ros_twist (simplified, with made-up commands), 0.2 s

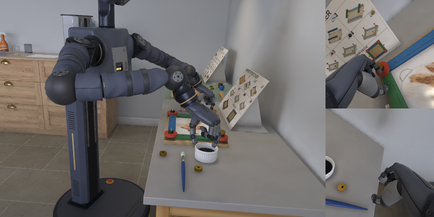R 597 -301 154, 0 0 -100, 99 13 0, 28, tips 15 17 124, 15 76 126, 7 43 74, -10 40 66, -21 39 60. L 470 295 71, 0 1 -100, -95 -31 -1, 23, tips 15 -18 125, 17 -68 124, 7 -44 74, -10 -40 66, -21 -39 60. Base. Camera 742 -1053 501, -34 89 -31, 93 37 4

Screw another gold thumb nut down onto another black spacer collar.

right_twist: {linear: {x: 0.002, y: 0.006, z: -0.002}, angular: {x: 0.00, y: 0.00, z: 0.00}}
right_gripper: {position: 0.028}
right_thumb: {thumb_x: 0.000, thumb_y: 0.000, thumb_z: 0.000}
right_index: {index_x: 0.000, index_y: 0.000, index_z: 0.000}
right_middle: {middle_x: 0.000, middle_y: 0.000, middle_z: 0.000}
right_ring: {ring_x: 0.000, ring_y: 0.000, ring_z: 0.000}
right_little: {little_x: 0.000, little_y: 0.000, little_z: 0.000}
left_twist: {linear: {x: 0.025, y: 0.037, z: 0.068}, angular: {x: 0.00, y: -0.01, z: 0.24}}
left_gripper: {position: 0.025}
left_thumb: {thumb_x: 0.000, thumb_y: 0.000, thumb_z: 0.000}
left_index: {index_x: -0.008, index_y: -0.009, index_z: -0.002}
left_middle: {middle_x: 0.000, middle_y: 0.000, middle_z: 0.000}
left_ring: {ring_x: 0.000, ring_y: 0.000, ring_z: 0.000}
left_little: {little_x: 0.000, little_y: 0.000, little_z: 0.000}
cmd_vel: {linear: {x: -0.001, y: 0.000}, angular: {z: 0.01}}
